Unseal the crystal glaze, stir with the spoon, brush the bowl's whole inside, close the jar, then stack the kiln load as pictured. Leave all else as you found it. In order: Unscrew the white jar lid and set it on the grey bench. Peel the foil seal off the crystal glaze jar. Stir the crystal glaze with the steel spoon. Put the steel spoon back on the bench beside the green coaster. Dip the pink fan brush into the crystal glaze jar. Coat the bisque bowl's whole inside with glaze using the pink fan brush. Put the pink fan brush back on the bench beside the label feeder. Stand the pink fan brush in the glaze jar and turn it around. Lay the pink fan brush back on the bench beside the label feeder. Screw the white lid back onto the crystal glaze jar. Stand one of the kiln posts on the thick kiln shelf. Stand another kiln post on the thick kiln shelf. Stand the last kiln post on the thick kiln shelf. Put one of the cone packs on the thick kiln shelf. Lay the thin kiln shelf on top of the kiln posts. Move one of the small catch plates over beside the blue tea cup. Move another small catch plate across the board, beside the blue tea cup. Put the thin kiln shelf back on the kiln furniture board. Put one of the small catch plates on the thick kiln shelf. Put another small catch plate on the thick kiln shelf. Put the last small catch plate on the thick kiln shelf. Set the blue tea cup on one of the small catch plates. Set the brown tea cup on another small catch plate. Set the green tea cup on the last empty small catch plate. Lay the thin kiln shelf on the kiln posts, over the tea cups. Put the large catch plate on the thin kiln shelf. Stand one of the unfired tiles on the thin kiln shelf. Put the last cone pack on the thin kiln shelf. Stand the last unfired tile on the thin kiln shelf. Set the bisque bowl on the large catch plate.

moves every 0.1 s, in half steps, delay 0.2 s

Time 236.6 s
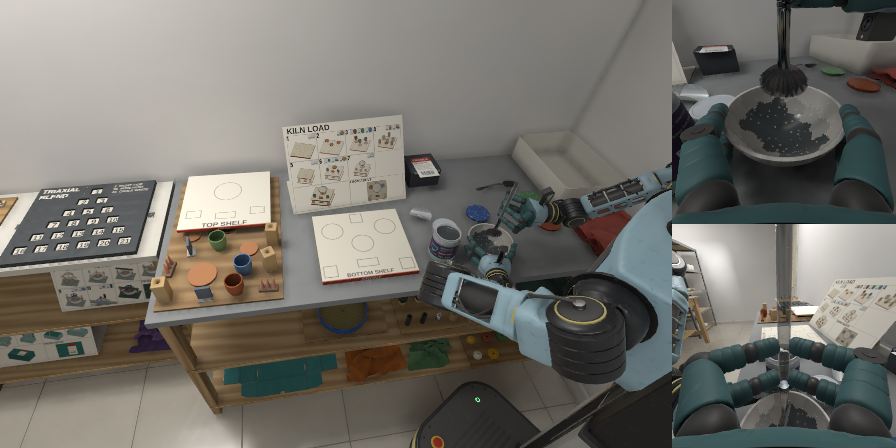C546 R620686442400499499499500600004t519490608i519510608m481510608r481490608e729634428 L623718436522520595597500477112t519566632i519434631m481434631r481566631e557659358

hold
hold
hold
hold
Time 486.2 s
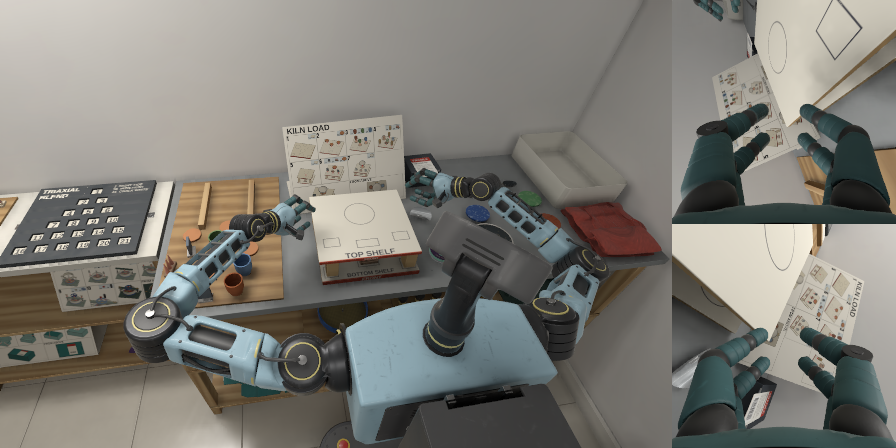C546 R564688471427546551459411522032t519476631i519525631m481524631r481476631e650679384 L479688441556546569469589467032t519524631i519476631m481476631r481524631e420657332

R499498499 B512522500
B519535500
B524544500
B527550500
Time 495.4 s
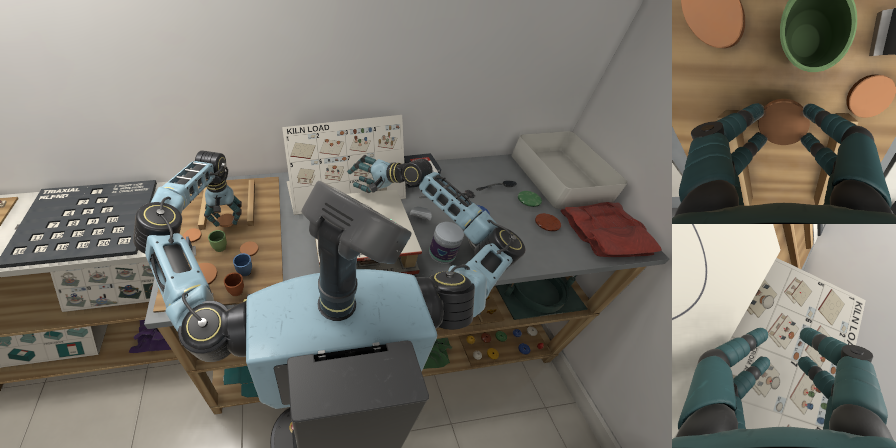C546 R520688487427546551459411522032t519476631i519525631m481524631r481476631e606679399 L414715464500600500401500488040t519527631i519471631m481472631r481528631e402649387

L551482452499562499500
L554490452499566499500
L554494452499568499500
L554496452499568499500
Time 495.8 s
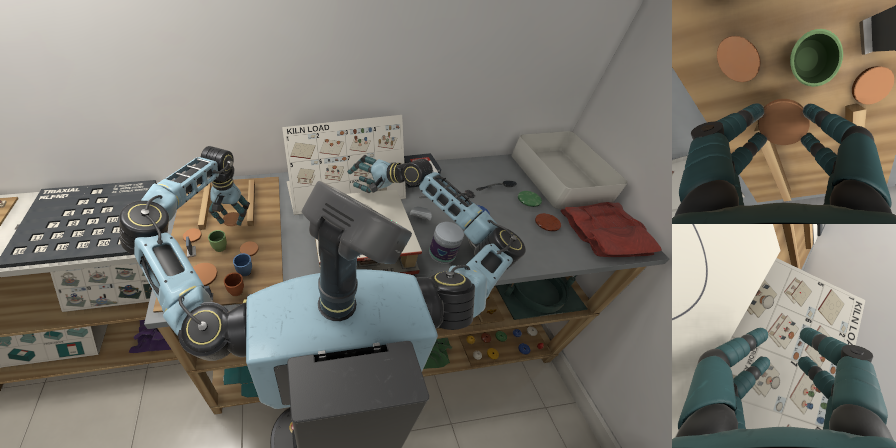C546 R520688487427546551459411522032t519476631i519525631m481524631r481476631e606679399 L423709455500600500403500526040t519527631i519471631m481472631r481528631e398645383

L555496450499568499500
L555498450499566499500
L554500452500566500500
L554500452500566500500e498494496
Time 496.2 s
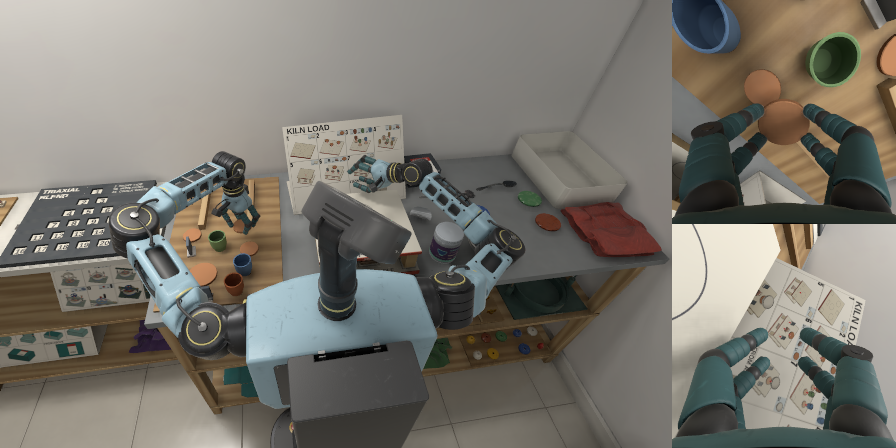C546 R520688487427546551459411522032t519476631i519525631m481524631r481476631e606679399 L432708448500600500420500559040t519527631i519471631m481472631r481528631e395645380

L553502450499568499500e501492499
L553504450499568499500
L551508452499566499500
L550514453500562500500
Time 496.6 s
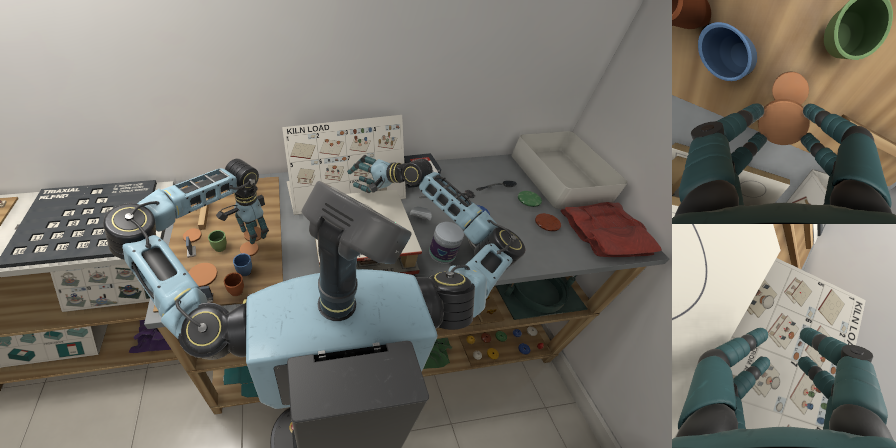C546 R520688487427546551459411522032t519476631i519525631m481524631r481476631e606679399 L442709439500600500451500587040t519527631i519471631m481472631r481528631e395643379

L541540464499544499500
L528566474
L515568486499508499500i501513497m501514496r501488497
L504556493
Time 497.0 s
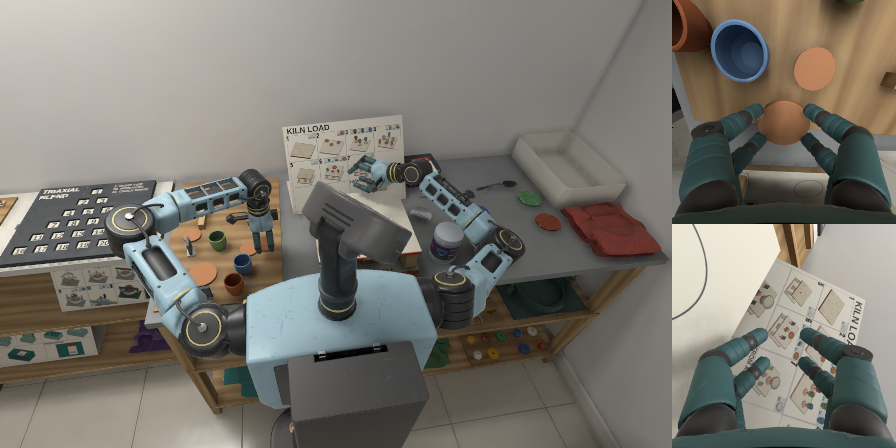C546 R520688487427546551459411522032t519476631i519525631m481524631r481476631e606679399 L451715432500600500484500599040t519527631i519471631m481472631r481528631e396646381

L501540496
L500530497
L500518497
hold
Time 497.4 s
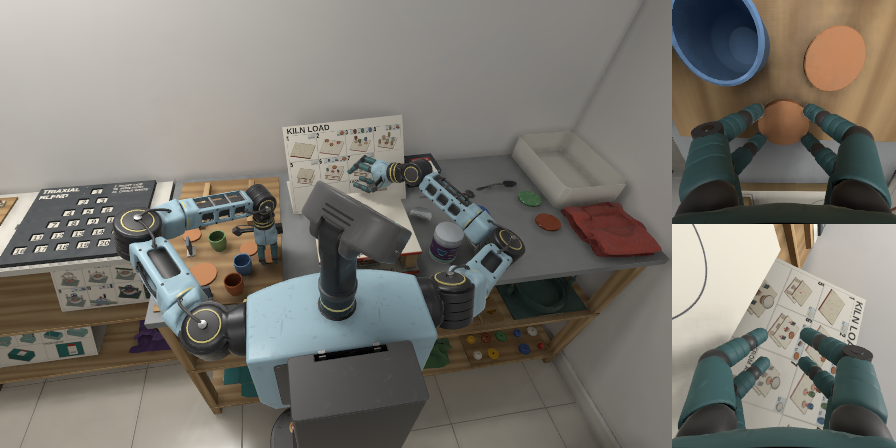C546 R520688487427546551459411522032t519476631i519525631m481524631r481476631e606679399 L452724431500600499485501599040t519527631i519472631m481473631r481528631e396649382

hold
hold
hold
hold
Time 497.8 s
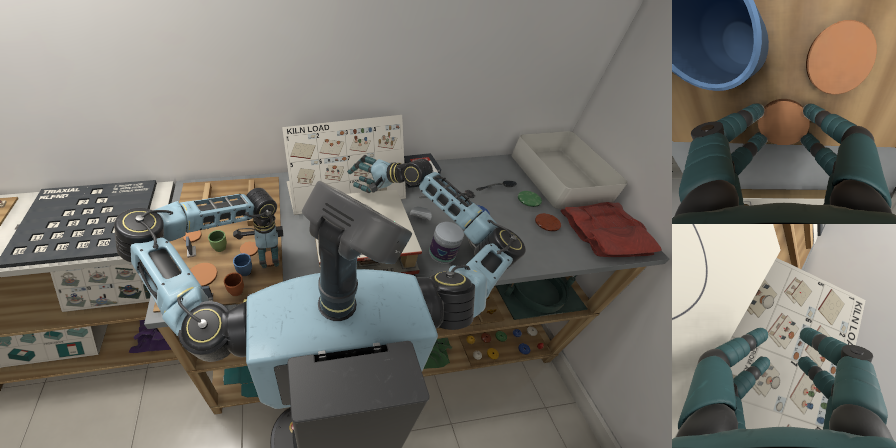C546 R520688487427546551459411522032t519476631i519525631m481524631r481476631e606679399 L452725431500600500485500599040t519527631i519472631m481473631r481528631e396650383

L497500497
hold
hold
hold
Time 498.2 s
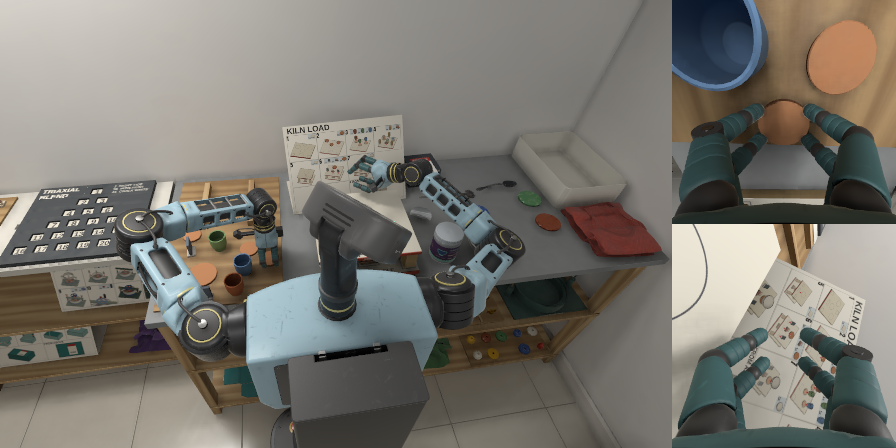C546 R520688487427546551459411522032t519476631i519525631m481524631r481476631e606679399 L452725431500600500485500599040t519527631i519472631m481473631r481528631e396650382

L499502499t499494499i501510498m501510498r501491498
Lt500498499i500503499m500503499r500497499
Lt500501500i500499500m500499500r500501500
Lt500503500i500497500m500497500r500503500
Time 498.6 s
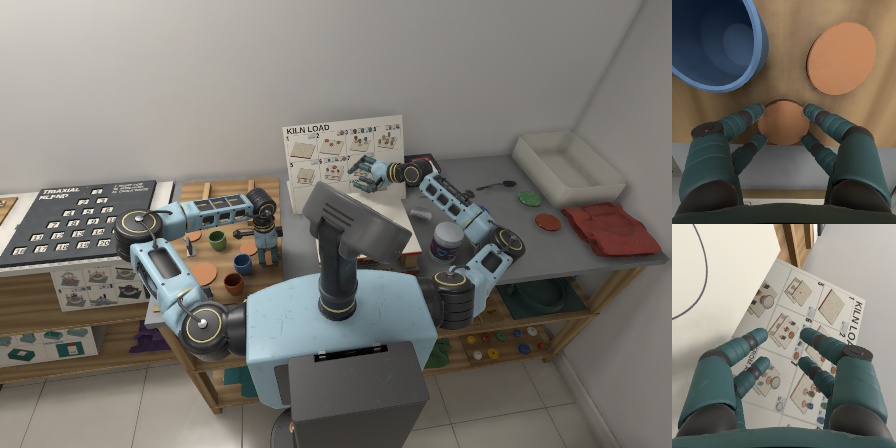C546 R520688487427546551459411522032t519476631i519525631m481524631r481476631e606679399 L452725431500600500485500599040t519528631i519471631m481472631r481528631e396650382

Lt500505500i500495500m500495500r500505500
Lt500508500i500493500m500492500r500508500
Lt500508500i500492500m500492500r500509500
Lt500507500i500493500m500493500r500509500
